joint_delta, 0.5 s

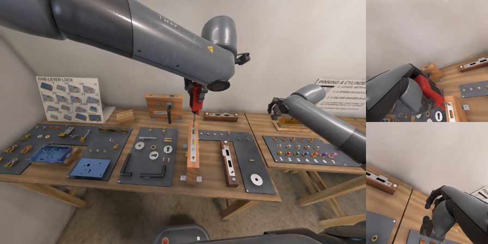R joints 12 78 -14 98 54 -61 44, 587 -525 164, 0 0 -100, 92 -39 0, 8, tips 18 29 108, 25 63 109, 6 44 75, -13 40 66. L joints 135 35 -104 107 97 -73 110, 522 -88 353, -1 0 -100, -96 -28 1, 35, tips 17 -21 123, 26 -73 124, 6 -73 124, -14 -43 56. Torso joints 705. Base. Camera 130 -6 613, 70 -5 -71, -7 -100 0

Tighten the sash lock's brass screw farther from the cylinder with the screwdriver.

R503499498498500499499501t500500500i500500500m500500500r500500499 L495502496510490510503485t506454479i498526492m500525490r500500500 B500500500
